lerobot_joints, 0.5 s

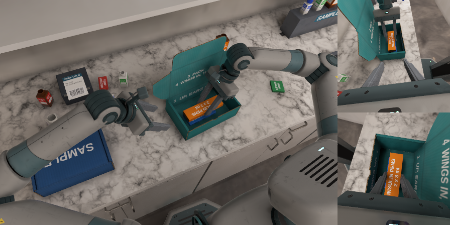R joints 83 39 -75 118 97 -83 -19, 508 -80 50, -5 34 -94, 99 15 0, 47. L joints 95 61 -77 134 107 -61 -5, 462 128 158, 13 -63 -76, -98 -20 0, 72. Torso joints 642. Base. Camera 86 277 872, 46 -22 -86, -35 -94 5
{"right_j1.pos": 83.2, "right_j2.pos": 38.8, "right_j3.pos": -74.7, "right_j4.pos": 118.4, "right_j5.pos": 97.1, "right_j6.pos": -83.4, "right_j7.pos": -19.5, "right_grip.pos": 37, "left_j1.pos": 95.5, "left_j2.pos": 61.0, "left_j3.pos": -77.0, "left_j4.pos": 133.5, "left_j5.pos": 107.4, "left_j6.pos": -60.8, "left_j7.pos": -4.9, "left_grip.pos": 56, "t1.pos": 641.9, "forward.pos": 0.0, "left.pos": 0.0, "turn_left.pos": 0.0}

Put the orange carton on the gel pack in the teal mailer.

{"right_j1.pos": 81.7, "right_j2.pos": 39.1, "right_j3.pos": -75.4, "right_j4.pos": 118.7, "right_j5.pos": 95.4, "right_j6.pos": -82.4, "right_j7.pos": -19.9, "right_grip.pos": 35, "left_j1.pos": 95.4, "left_j2.pos": 61.0, "left_j3.pos": -77.0, "left_j4.pos": 133.5, "left_j5.pos": 107.4, "left_j6.pos": -60.8, "left_j7.pos": -4.9, "left_grip.pos": 56, "t1.pos": 641.9, "forward.pos": 0.1, "left.pos": 0.0, "turn_left.pos": 0.0}
